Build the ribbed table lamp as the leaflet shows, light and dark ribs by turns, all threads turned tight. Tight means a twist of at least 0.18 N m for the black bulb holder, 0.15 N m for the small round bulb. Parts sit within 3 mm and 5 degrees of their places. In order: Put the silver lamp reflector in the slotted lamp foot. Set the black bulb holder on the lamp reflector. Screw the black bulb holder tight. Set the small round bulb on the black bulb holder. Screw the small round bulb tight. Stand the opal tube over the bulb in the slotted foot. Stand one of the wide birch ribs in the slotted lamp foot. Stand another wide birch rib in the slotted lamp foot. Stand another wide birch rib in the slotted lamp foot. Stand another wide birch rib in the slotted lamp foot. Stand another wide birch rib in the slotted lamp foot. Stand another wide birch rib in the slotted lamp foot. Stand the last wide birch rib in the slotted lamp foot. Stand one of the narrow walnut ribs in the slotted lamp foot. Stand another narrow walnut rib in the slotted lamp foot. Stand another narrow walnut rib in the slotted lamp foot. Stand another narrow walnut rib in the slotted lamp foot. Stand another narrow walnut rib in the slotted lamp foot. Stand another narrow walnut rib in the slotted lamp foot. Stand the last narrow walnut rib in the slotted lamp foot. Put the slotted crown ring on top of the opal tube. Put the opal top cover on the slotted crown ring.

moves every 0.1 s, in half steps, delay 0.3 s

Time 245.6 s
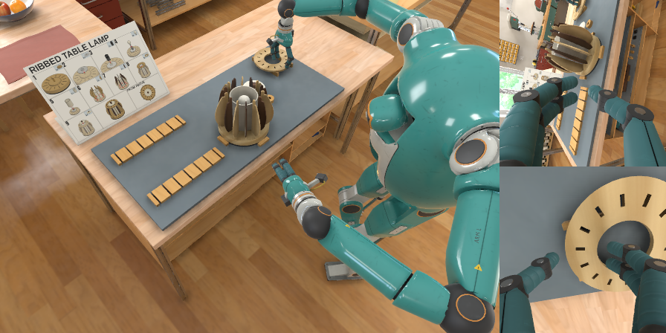C554 R543719553502600502444499583059t500461646i512538647m488537647e616657551 L529684374478550584539583460012t500515645i512486646m488486647e600645280

L505450389431524521500
L506450391432524519500
L506448393434524517500
L505454411446518514500
L503474453471510508500
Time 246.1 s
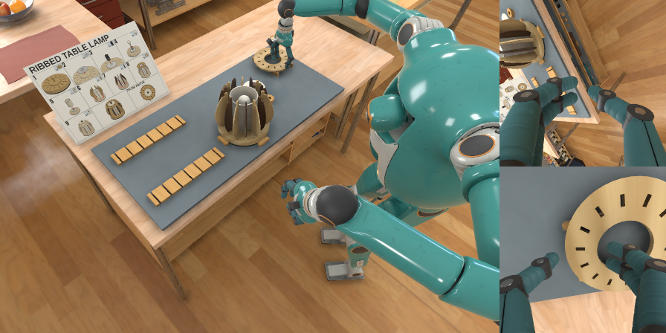C554 R543719553502600502444499583059t500461646i512538647m488537647e616657551 L531671342479589541509544411012t500515645i512486646m488486647e606623279

hold
hold
hold
hold
R502520500498500502500
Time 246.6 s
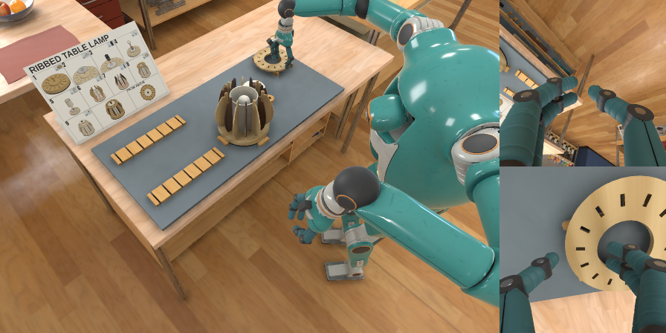C554 R543719553502600502444499583059t500461646i512538647m488537647e616657551 L532665330476595520498521402012t500515645i512486646m488486647e609619279

R502538500t500504500i500496500m500496500
R502532500498502502500t500505500i500495500m500495500
R500514500t500505500i500495500m500495500
R500504500500500500500t500505500i500494500m500495500 L500500498
Rt500506500i500494500m500495500
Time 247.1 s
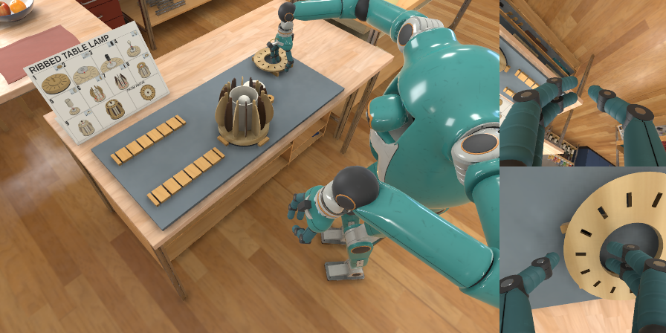C554 R543725553500600501444499583054t500464646i512536647m488535647e617660551 L532665330476595520498521402012t500515645i512486646m488486647e608620279

Rt500506500i500494500m500495500
Rt500502500i500494500m500495500
Rt500505499i500496499m500497500
Rt500511497i500492498m500493498
R500494500t500518495i500488497m500489497
R500464498502498500500t500518494i500487496m500488496
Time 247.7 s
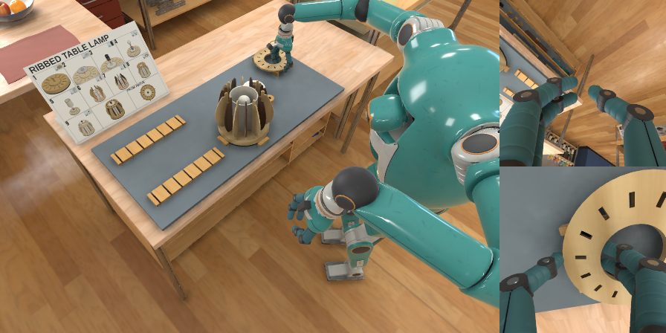C554 R543725553500600501444499583043t500469646i512529647m488530647e617660551 L532665330476595520498521402012t500515645i512486646m488486647e608620279

R498432492506492499500t500518495i500486496m500487497
R491426463524464495500m500486497
R488438437543436492500
R488436429548422493500
R495426434542416494500
R509418439527412493500
